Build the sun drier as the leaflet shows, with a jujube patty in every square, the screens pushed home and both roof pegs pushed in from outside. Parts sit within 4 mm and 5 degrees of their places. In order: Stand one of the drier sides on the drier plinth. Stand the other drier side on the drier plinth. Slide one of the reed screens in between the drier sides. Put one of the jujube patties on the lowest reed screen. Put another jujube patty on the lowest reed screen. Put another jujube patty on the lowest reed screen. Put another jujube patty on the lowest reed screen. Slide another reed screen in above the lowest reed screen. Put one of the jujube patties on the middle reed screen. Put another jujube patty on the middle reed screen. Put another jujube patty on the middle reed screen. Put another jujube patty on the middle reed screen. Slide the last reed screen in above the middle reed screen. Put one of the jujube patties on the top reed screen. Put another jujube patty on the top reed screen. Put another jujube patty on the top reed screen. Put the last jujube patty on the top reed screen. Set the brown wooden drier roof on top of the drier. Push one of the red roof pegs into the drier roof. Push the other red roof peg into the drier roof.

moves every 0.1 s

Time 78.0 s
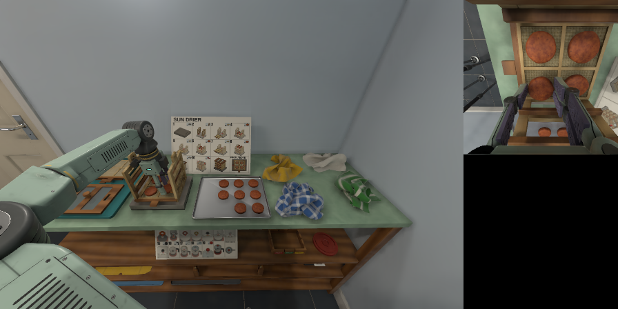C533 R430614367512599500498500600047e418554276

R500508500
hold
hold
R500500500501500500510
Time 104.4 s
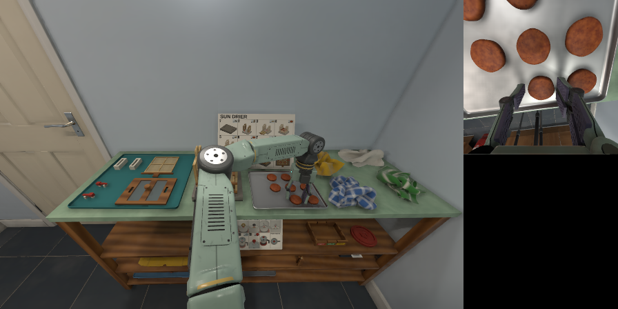C533 R568627366498599488599500484057e487564334

hold
R500500500500500500488
hold
hold
hold
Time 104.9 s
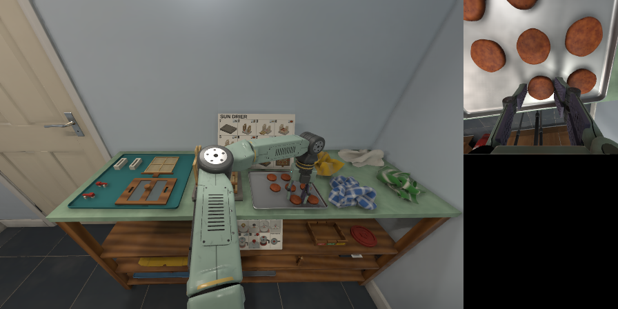C533 R568627366498599488599500484049e487564334

hold
hold
R500496501500501500497
R500483501500503500500
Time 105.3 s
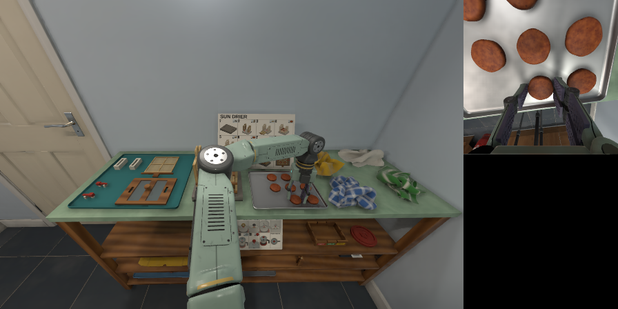C533 R568627366498599488599500483047e487564334

R496471501500507500500
R484464504500512500500
R472464509500515500500
R464464512500517500500
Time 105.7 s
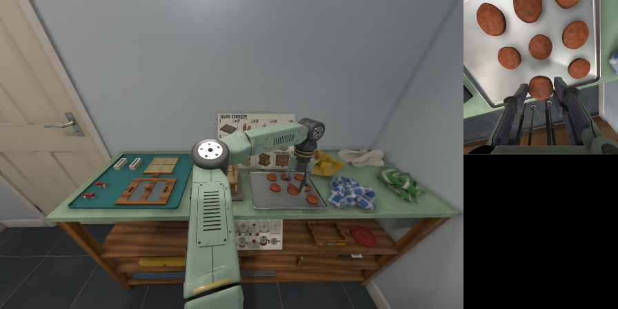C533 R561613368496599489595500468047e484557332

R461464512500518500500
R460464513499519500500
R461465513499519501500
R460465513500519501500
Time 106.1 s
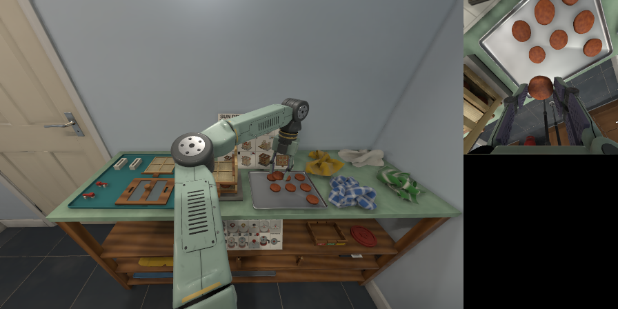C533 R546599373494599490584499446047e475551328

R460465513500518501500
R460465513500518500500
R461466513500518500500
R461466513500518501500
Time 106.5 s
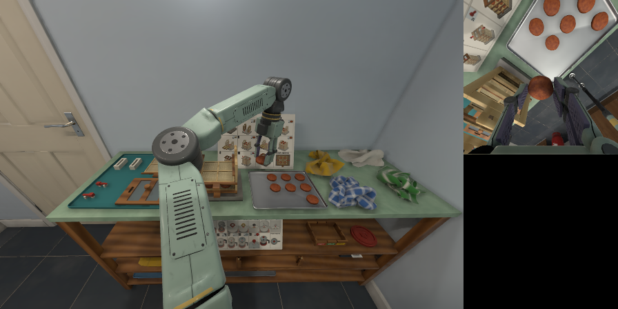C533 R527582379491599492563499423047e469546324

R459467513500519501500
R455472514500519501500
R453481515500518500500e488490489
R450492517500519500500
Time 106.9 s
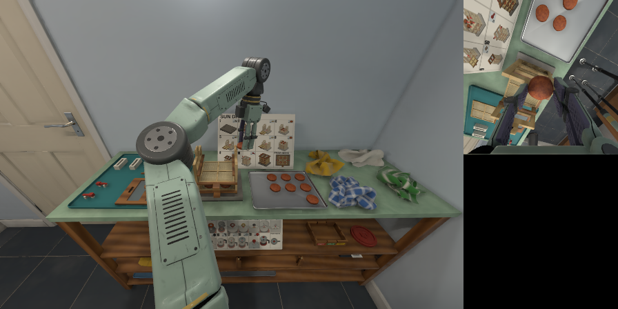C533 R508570385489599495540499408047e465541320

R450503516501519501500
R451515516500519501500
R454525515500518501500
R458532514500515500500
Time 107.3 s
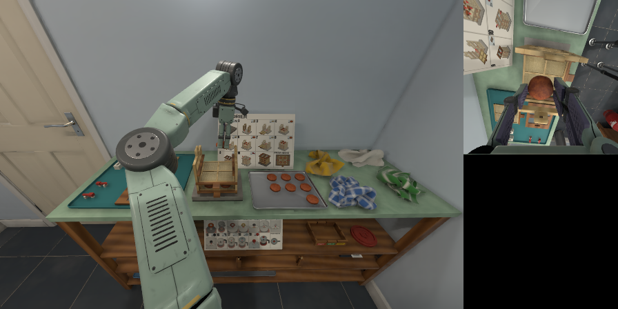C533 R489573391488599498516499401047e456545317

R463535512501512500500
R474538509
R484541505500502500500
R494540502
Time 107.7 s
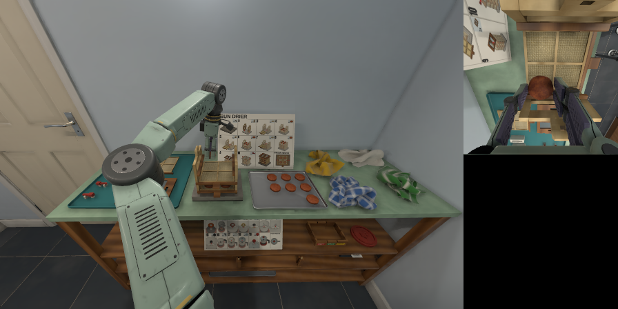C533 R475592395488599500502500400047e447554315

R499535501
R500525500
R500516500
R500507500
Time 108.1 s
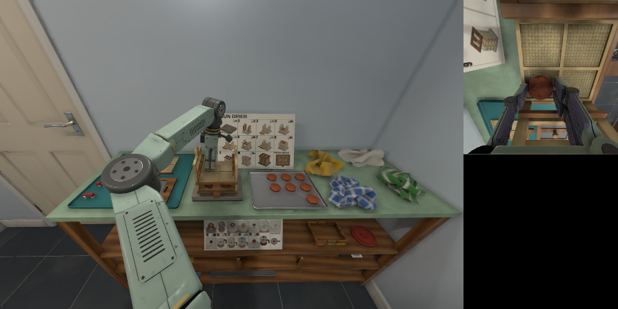C533 R474603396488599500502500400047e444559315

hold
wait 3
R501500499
hold
hold
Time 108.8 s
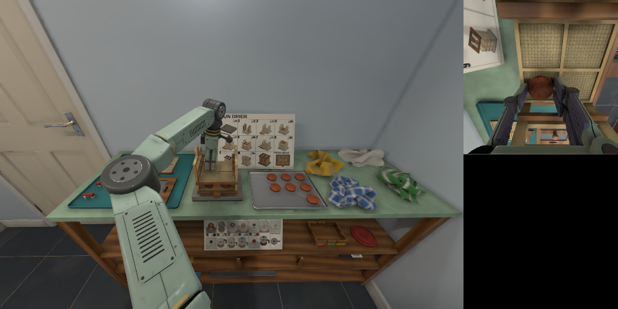C533 R475604395488599500502500400047e444559315

hold
R500500500500500500510
hold
hold
hold
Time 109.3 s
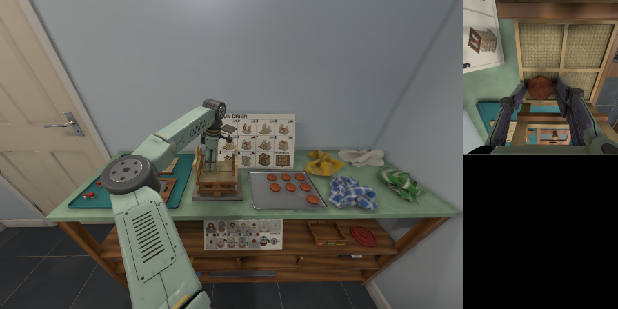C533 R475604395488599500502500400057e444559315

R500496500
R500485500
R500472500
R501459500
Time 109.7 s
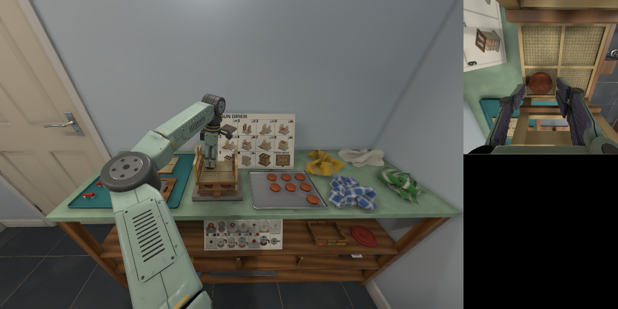C533 R475598395488599500502500400057e446556315

R505454499
R519459497
R532465495
R541469493
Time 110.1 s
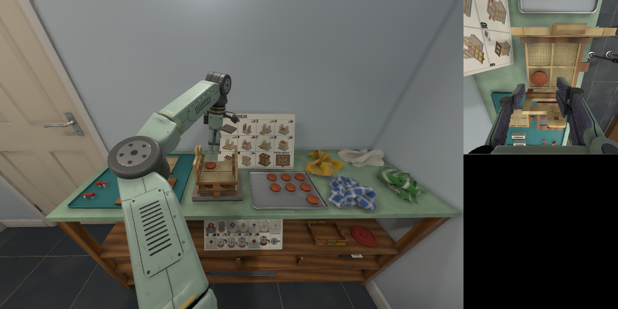C533 R482580394488599500502500400057e453547316

R545473492
R548481492
R550491492
R550505492
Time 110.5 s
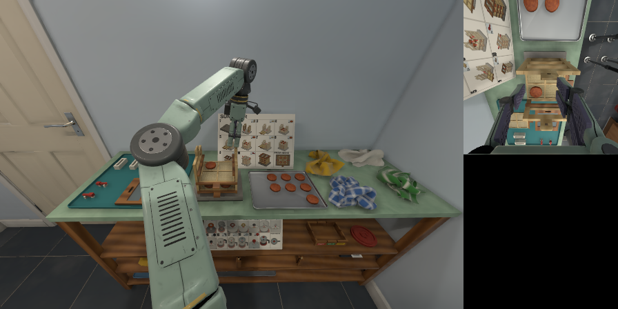C533 R503571391488599500502500400057e464542320

R548519492
R544530493
R540537494
R536540494
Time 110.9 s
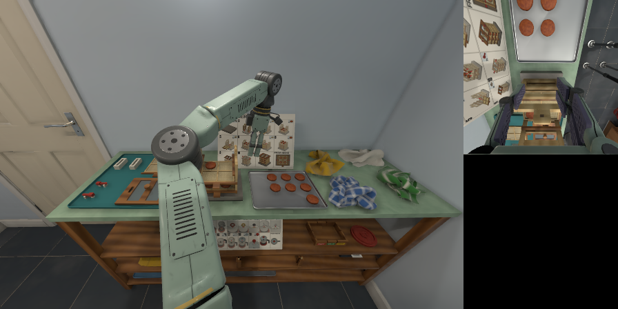C533 R522583388488599500502500400057e470547325

R534540494
R536542494
R535542494
R535540494
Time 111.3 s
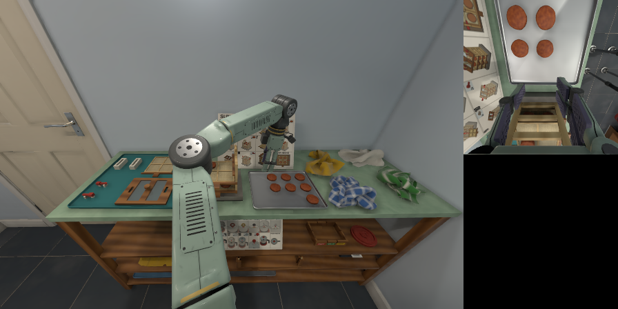C533 R537600385488599500502500400057e475555329

R534539494
R528533496
R521526497
R511513498
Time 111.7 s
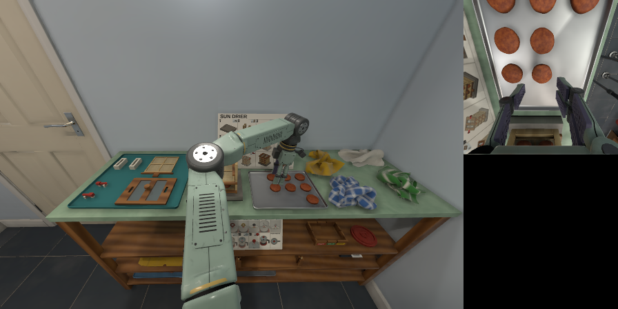C533 R549615383488599499502500400057e482562333

hold
hold
hold
R500514500500501500500
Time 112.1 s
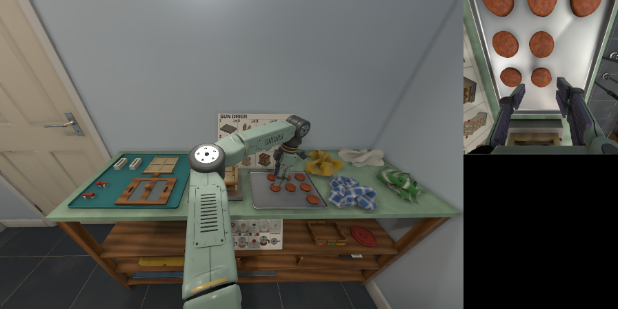C533 R550616383488599500502500400057e483562333

R501526499
R501528499
R500520500
R500511500
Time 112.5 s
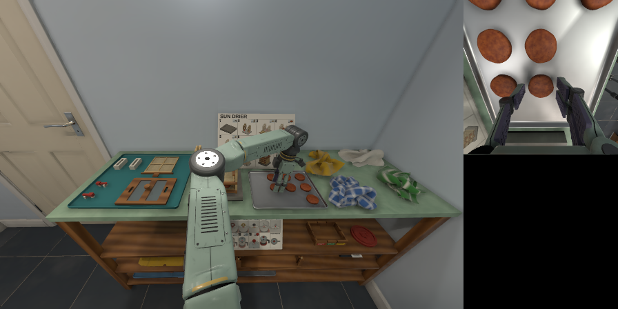C533 R551625383488599500501500400057e482567334

R500504500
hold
hold
R500500500500500500488
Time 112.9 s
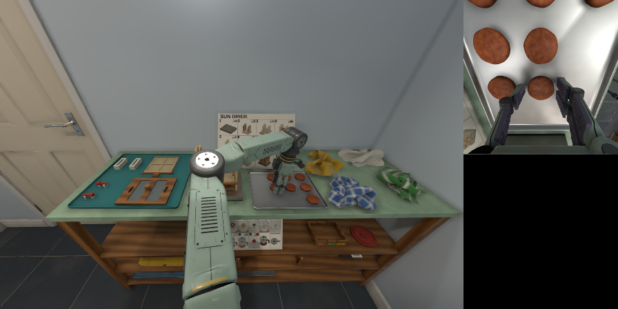C533 R551627383488599500501500400057e482567334

hold
hold
hold
hold
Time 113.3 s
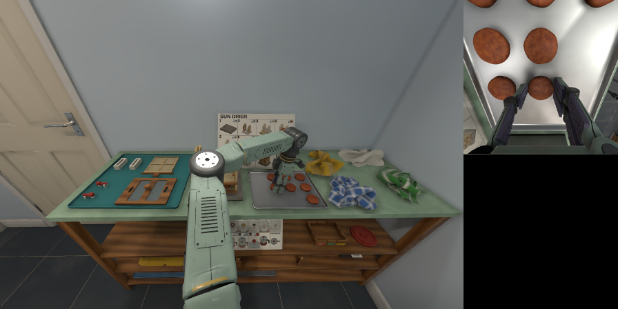C533 R551627383488599500501500400047e482567334

hold
R500497500500500500497
R500486500
R498473500
R489463499
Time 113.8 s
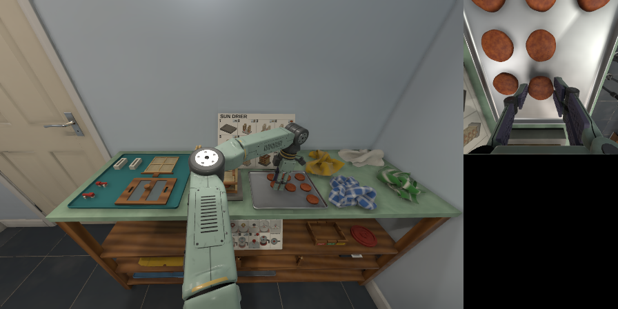C533 R550621383488599500501500400047e482564333

R479458499e485483493
R472457499
R469458498
R468458498
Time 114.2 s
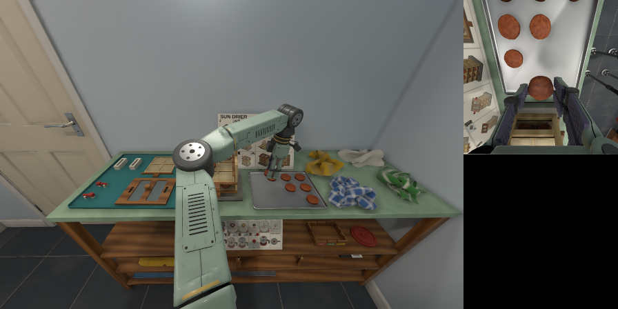C533 R541605382488599500501500400047e474556330

R468458498
R468457498
R468458498
R467459498
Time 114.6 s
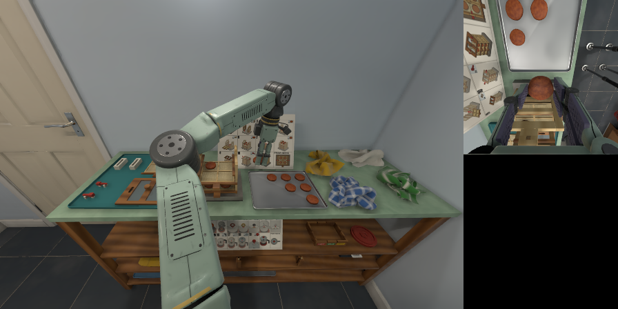C533 R526585381488599500501500400047e467548324

R466459498
R462466498
R456473497
R452489497
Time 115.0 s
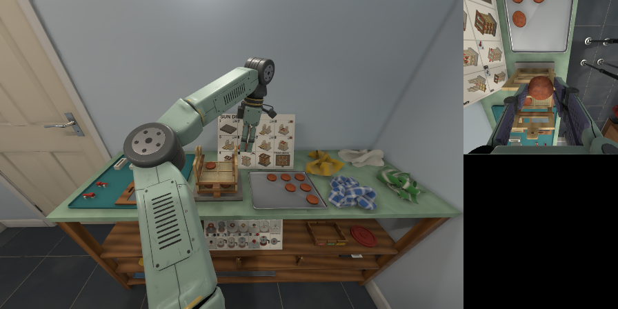C533 R509570380488599500501500400047e460542317

R449503497
R451516497
R454525498
R458531498
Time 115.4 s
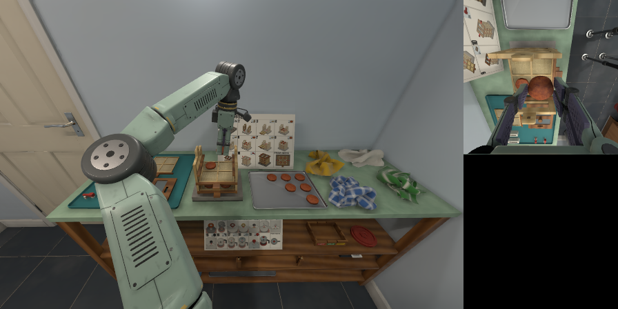C533 R488575379488599500501500400047e445545310

R462534498
R472538498e479509484
R485540499e485507488
R494538499
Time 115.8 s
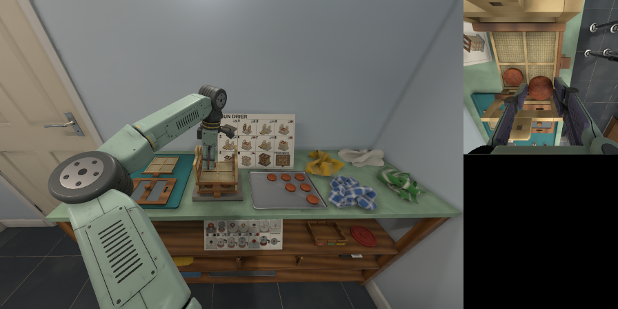C533 R476592378488599500501500400047e436551303

R498535500
R500527500
R500517500
R500508500
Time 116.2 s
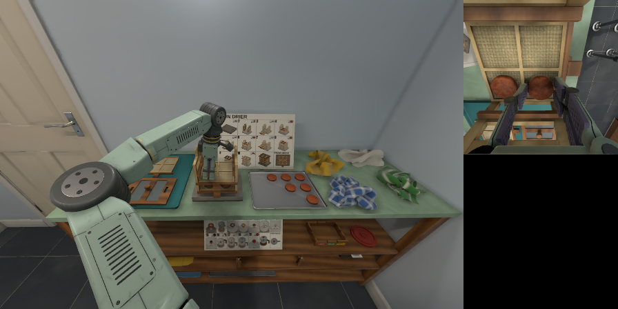C533 R475603378488599500501500400047e433556303

hold
hold
hold
R500500500500500500510
R500500500
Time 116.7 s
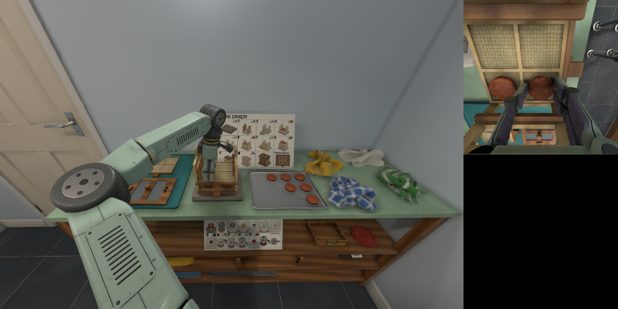C533 R475604378488599500501500400047e433556303

hold
hold
hold
hold
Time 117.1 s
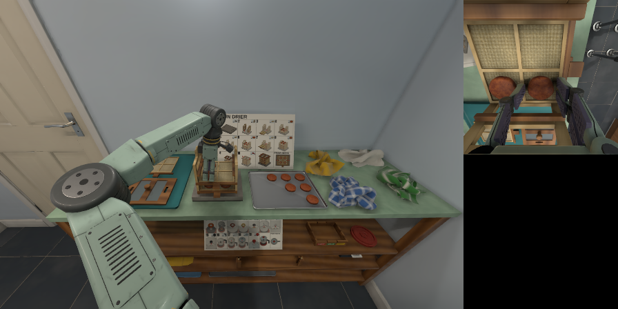C533 R475604378488599500501500400057e433556303

R500493500
R500482500
R500469500
R500459500
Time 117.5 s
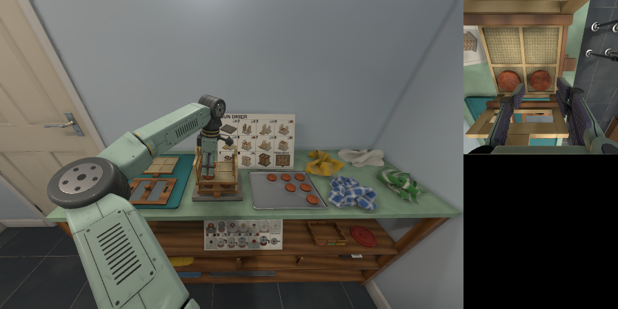C533 R475594378488599500501500400057e435553303

R508458502500498500500
R520466505500496500500
R528476509500491501500
R530481510500486501500
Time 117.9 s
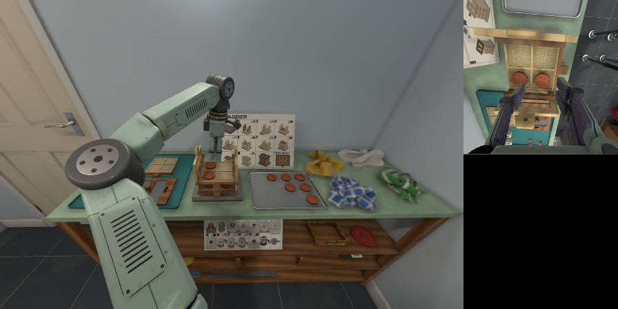C533 R484581381488599498511500401057e443545307

R531482510500483500500
R531484509500482500500
R531486510501481500500
R533489510501481500500
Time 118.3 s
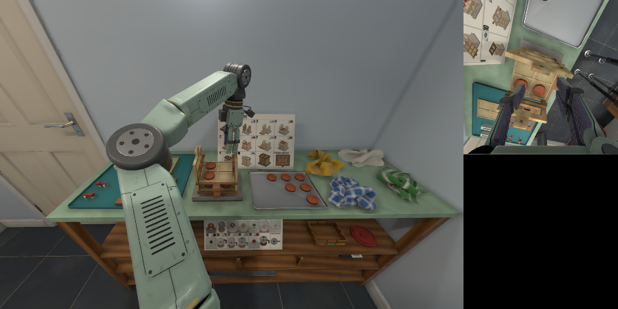C533 R497574385489599496538500407057e456541314

R533494510500482500500
R534499511500482500500
R533507511501482500500
R531514509501482500500
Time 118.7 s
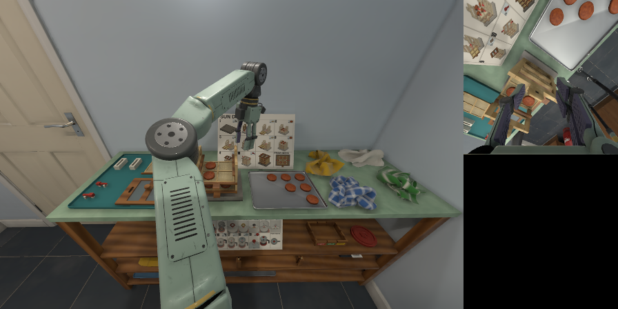C533 R510574389490599493559500419057e469541321

R528520509500482500500
R526524508500482500500
R524525508501482500500
R523526507501482500500
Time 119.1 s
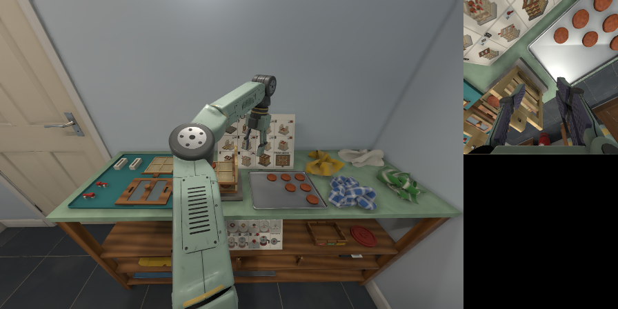C533 R523585393492599490581500441057e477545326

R523526507500482500500
R523527507500482499500
R524527508501482499500
R523527508501482500500
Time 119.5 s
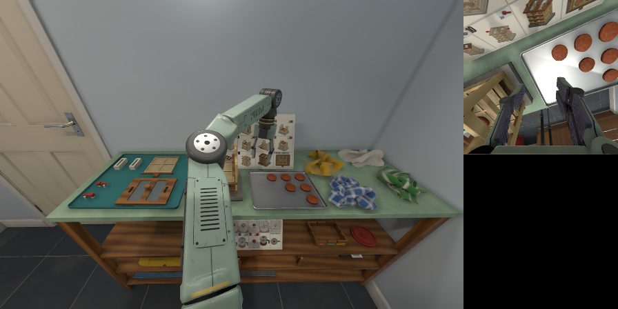C533 R533597396496599489594500465057e483551330

R523526507500482500500
R523527507500482500500
R523527507501482500500
R524527507501482500500
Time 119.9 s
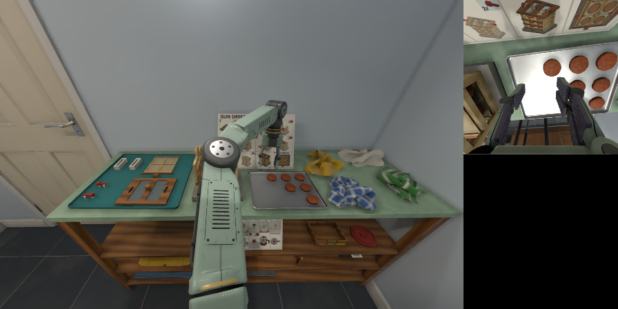C533 R542607399498599488599500489057e491557333

R521524507501484500500
R517520506500487500500
R512513504500490499500
hold
